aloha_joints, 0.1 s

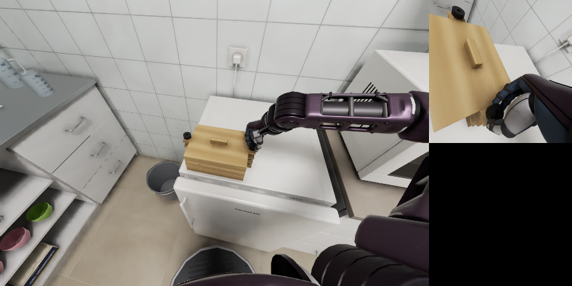R joints 114 65 -119 129 69 -62 59, 428 -198 112, -15 -2 -99, 97 18 -15, 22, tips 12 19 104, 20 54 106, 5 53 105, -8 34 49, -18 34 43. Torso joints 645. Base. Camera 126 -16 512, 64 -11 -76, -17 -99 0
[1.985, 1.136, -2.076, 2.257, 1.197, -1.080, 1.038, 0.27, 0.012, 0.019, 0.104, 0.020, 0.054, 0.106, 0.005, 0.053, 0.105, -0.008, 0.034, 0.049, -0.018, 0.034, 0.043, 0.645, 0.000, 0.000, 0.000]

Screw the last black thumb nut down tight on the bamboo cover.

[2.017, 1.012, -2.119, 2.298, 1.131, -1.328, 1.702, 0.09, 0.013, 0.024, 0.103, 0.020, 0.052, 0.105, 0.005, 0.051, 0.104, -0.008, 0.035, 0.047, -0.018, 0.034, 0.044, 0.646, 0.000, 0.000, 0.000]
